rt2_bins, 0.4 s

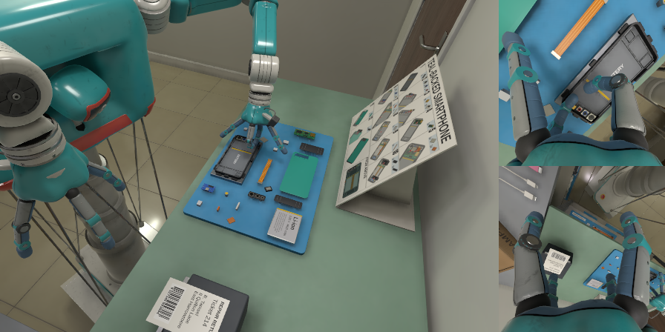R 357 -150 223, 0 0 -100, 0 100 0, 126, tips 0 -73 123, 72 0 123, 0 72 123, -72 0 123. L 354 320 38, 13 -28 -95, 24 -92 30, 16, tips 0 13 111, 92 0 113, 0 -17 115, -96 0 109. Camera 692 -221 592, -38 60 -70, 81 59 6

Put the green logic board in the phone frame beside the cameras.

0 128 128 128 128 128 128 0 128 128 128 128 128 128 128 128 128 128 128 128 147 172 152 147 137 129 228 128 128 128 128 128 128 128 132 125 128 128 128
